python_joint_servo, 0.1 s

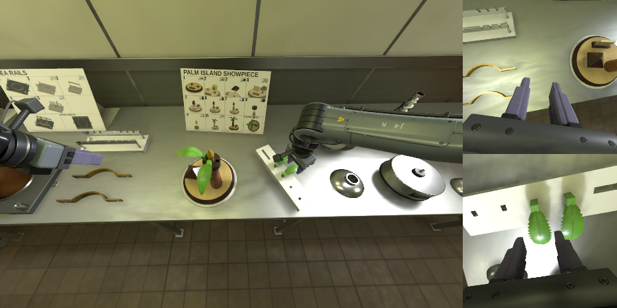R joints 119 29 -132 97 -68 12 -144, 540 -269 89, 9 -19 -98, 90 44 0, 45. L joints 152 74 -126 118 -79 14 -65, 467 377 284, 43 -15 -89, -32 -95 0, 32. Torso joints 553. Base. Camera 231 -2 635, 56 -1 -83, -2 -100 0
right.servo_j([2.074, 0.512, -2.311, 1.689, -1.181, 0.207, -2.517])
right.gripper.move(0.045)
left.servo_j([2.655, 1.290, -2.205, 2.059, -1.376, 0.246, -1.128])
left.gripper.move(0.032)
torso.move(0.553)
base.move(0.000, 0.000, 0.000)

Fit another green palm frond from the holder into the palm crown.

right.servo_j([2.052, 0.511, -2.317, 1.680, -1.167, 0.192, -2.517])
